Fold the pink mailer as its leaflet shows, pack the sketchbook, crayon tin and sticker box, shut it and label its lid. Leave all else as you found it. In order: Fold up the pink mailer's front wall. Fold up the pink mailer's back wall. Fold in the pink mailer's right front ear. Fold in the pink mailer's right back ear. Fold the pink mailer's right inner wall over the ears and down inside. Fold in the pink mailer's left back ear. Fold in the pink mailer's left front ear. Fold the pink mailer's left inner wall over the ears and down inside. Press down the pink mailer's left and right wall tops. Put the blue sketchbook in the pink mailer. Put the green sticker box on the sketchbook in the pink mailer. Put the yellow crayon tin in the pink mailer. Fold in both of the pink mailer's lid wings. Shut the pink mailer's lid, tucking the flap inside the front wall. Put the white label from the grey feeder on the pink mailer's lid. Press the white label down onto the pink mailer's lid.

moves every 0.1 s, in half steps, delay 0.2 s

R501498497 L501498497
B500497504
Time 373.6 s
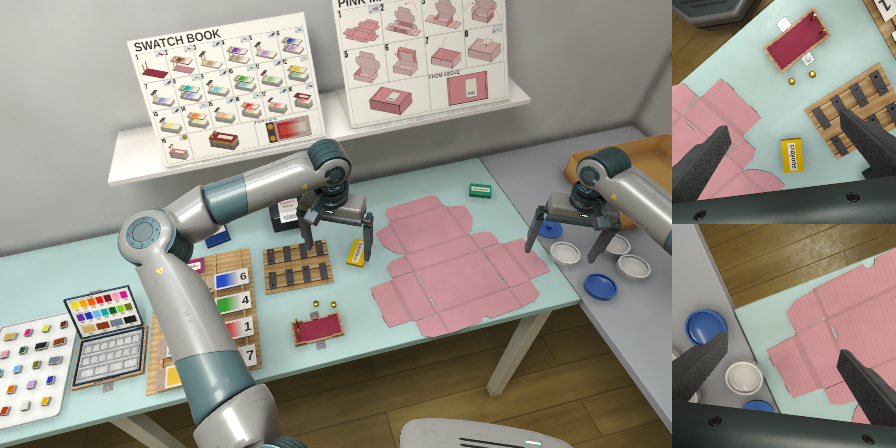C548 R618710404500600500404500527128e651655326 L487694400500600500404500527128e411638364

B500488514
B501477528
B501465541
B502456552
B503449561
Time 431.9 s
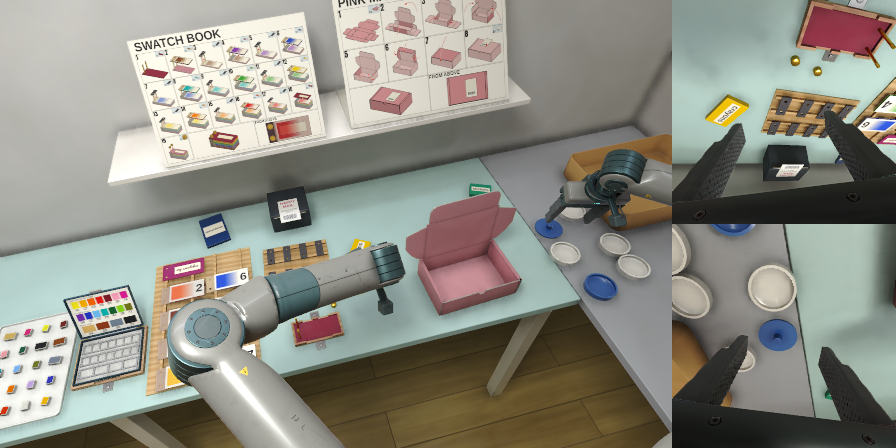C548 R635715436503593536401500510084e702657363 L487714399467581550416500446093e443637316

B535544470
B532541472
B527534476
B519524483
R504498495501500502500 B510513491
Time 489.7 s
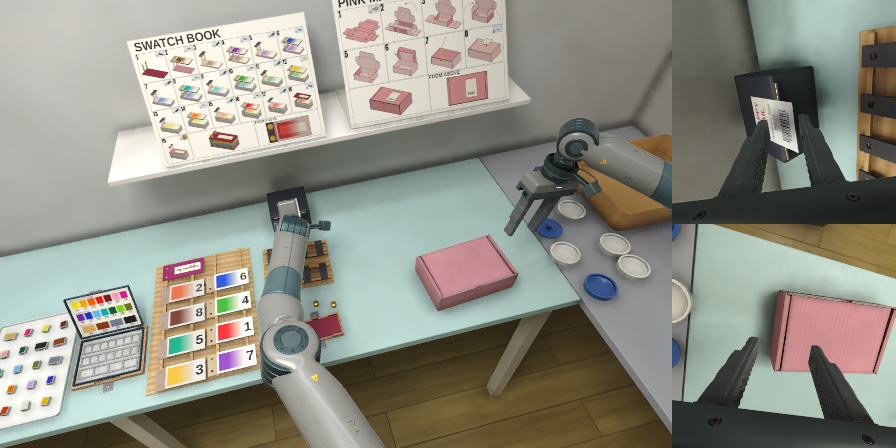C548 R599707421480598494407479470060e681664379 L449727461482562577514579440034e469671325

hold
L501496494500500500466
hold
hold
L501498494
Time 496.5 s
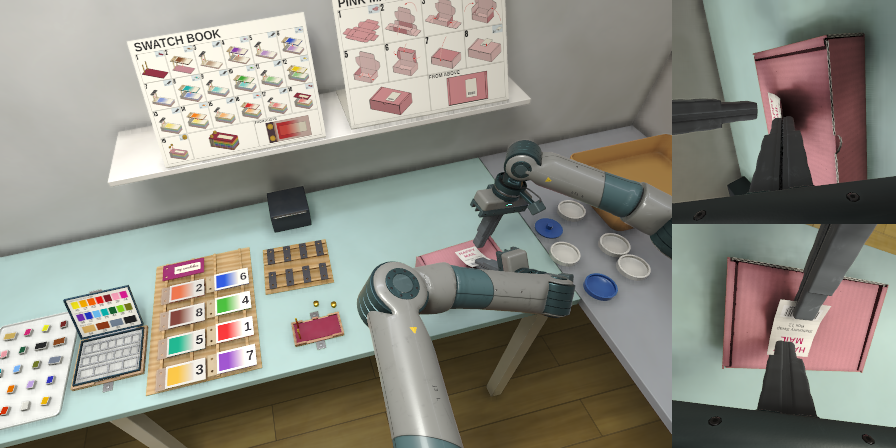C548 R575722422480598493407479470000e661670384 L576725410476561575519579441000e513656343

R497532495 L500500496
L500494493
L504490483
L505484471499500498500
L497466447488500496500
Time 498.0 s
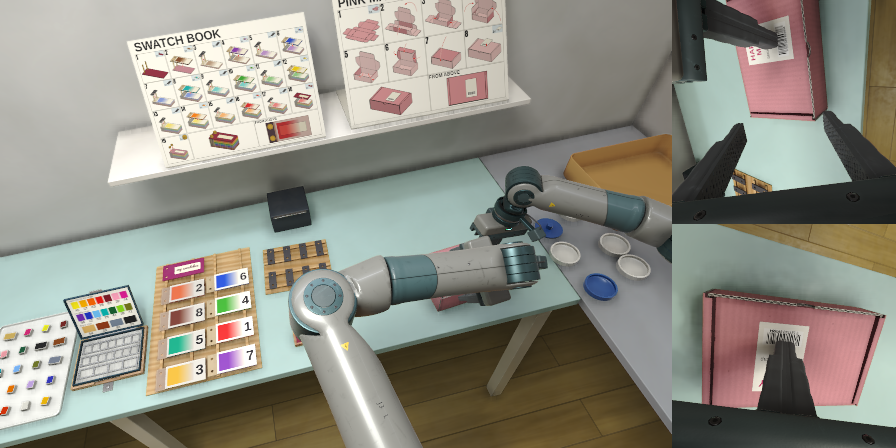C548 R575729410480598494407479470000e667675382 L553707389485586549526551418090e483642331

R520420501
R545394511
R574394519500500500540
R597414526499500498540
R612426530500500500540
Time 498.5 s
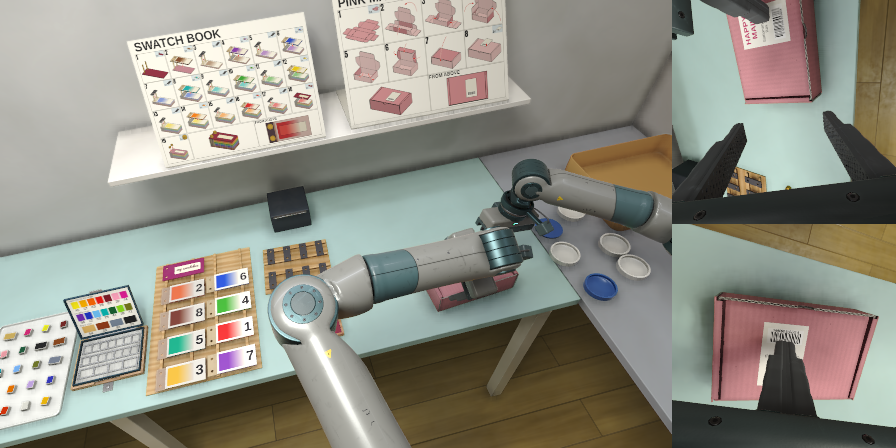C548 R579721410480598494407479470000e669670382 L548705388487589543527545415090e478641328

R618434531500500500540
R612440530500500500540
R580456520499500498515
hold
hold
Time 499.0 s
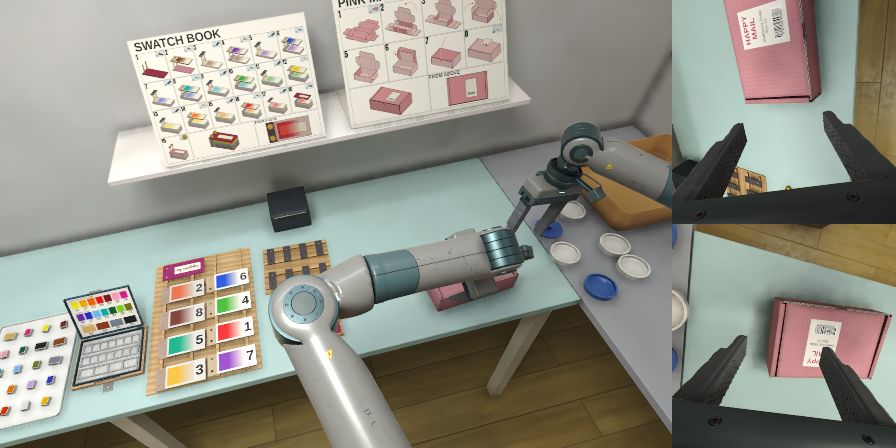C548 R601705417480598494407479470086e684663377 L549705388487589544527545415090e478641328

hold
R501498497
R501498497
hold
hold
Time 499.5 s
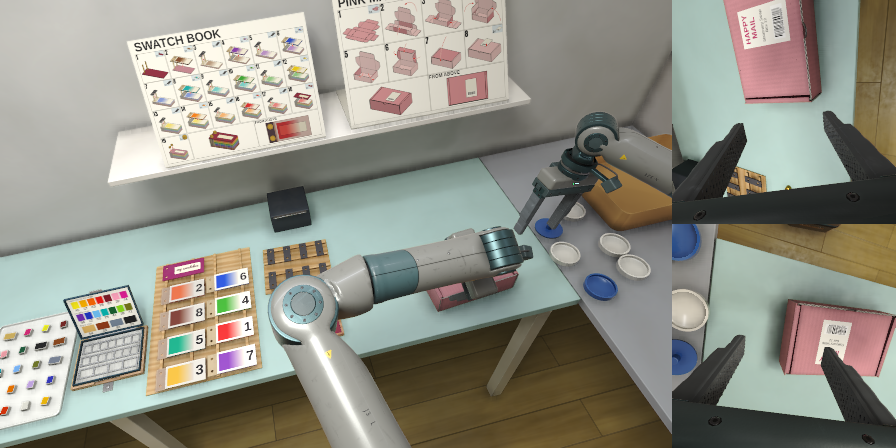C548 R607702418480598493407479470090e686662376 L548705388487589543527545415090e478641328

hold
R500498496
hold
hold
hold
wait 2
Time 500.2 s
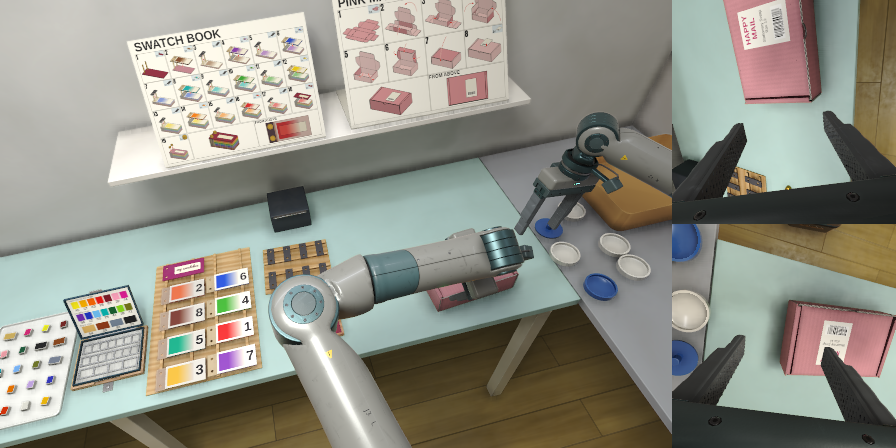C548 R607702418480598494407479470090e687662376 L548705388487589544527545415090e478641328

hold
hold
hold
hold
hold
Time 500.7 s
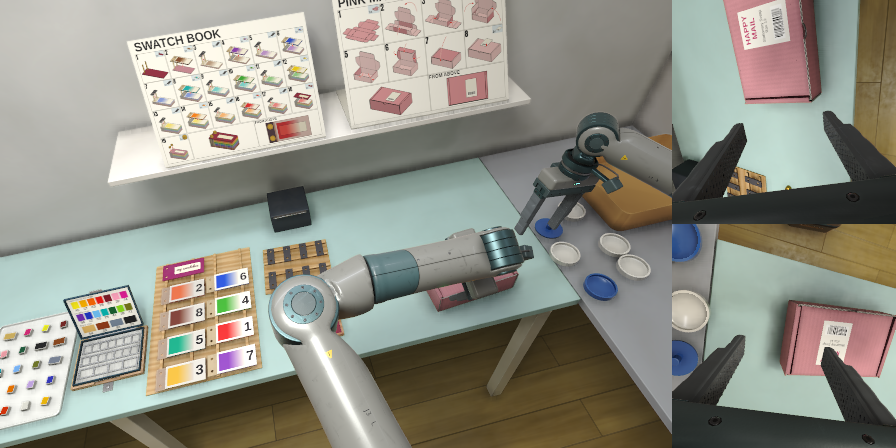C548 R607702418480598493407479470090e687662376 L548705388487589544527545415090e478641328

hold
hold
hold
hold
hold
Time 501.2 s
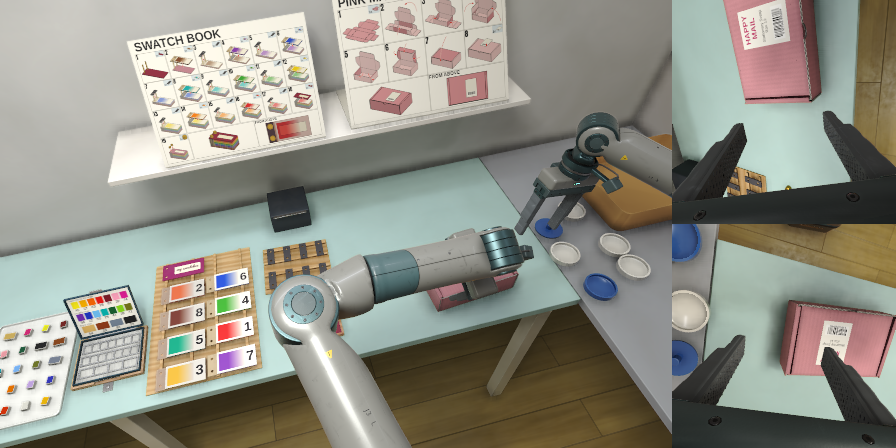C548 R607702418480598493407479470090e687662376 L548705388487589544527545415090e478641328

done
